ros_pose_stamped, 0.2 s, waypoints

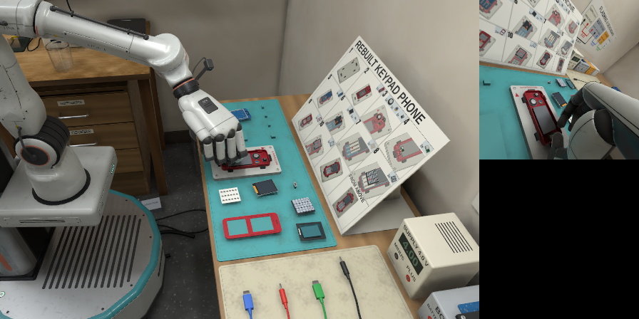R 564 -117 25, 8 -14 -99, 71 -69 15, 2, tips 24 50 155, 26 84 157, 9 62 105, -14 57 94, -30 55 84. Base. Camera 564 -819 704, 4 72 -69, 100 -4 2
pose: {position: {x: 0.5638, y: -0.1174, z: 0.0252}, orientation: {x: 0.918, y: 0.389, z: 0.008, w: 0.079}}
gripper: {position: 0.0019}
thumb: {thumb_x: 0.0245, thumb_y: 0.0497, thumb_z: 0.1547}
index: {index_x: 0.0256, index_y: 0.0842, index_z: 0.1567}
middle: {middle_x: 0.0086, middle_y: 0.0616, middle_z: 0.1053}
ring: {ring_x: -0.0143, ring_y: 0.0571, ring_z: 0.0935}
little: {little_x: -0.0301, little_y: 0.0553, little_z: 0.0844}
base: {forward: 0.0000, left: 0.0000, turn_left: 0.000}

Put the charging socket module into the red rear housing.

pose: {position: {x: 0.5643, y: -0.1200, z: 0.0249}, orientation: {x: 0.946, y: 0.311, z: 0.006, w: 0.094}}
gripper: {position: 0.0020}
thumb: {thumb_x: 0.0239, thumb_y: 0.0494, thumb_z: 0.1548}
index: {index_x: 0.0250, index_y: 0.0844, index_z: 0.1567}
middle: {middle_x: 0.0084, middle_y: 0.0621, middle_z: 0.1052}
ring: {ring_x: -0.0144, ring_y: 0.0572, ring_z: 0.0937}
little: {little_x: -0.0296, little_y: 0.0552, little_z: 0.0844}
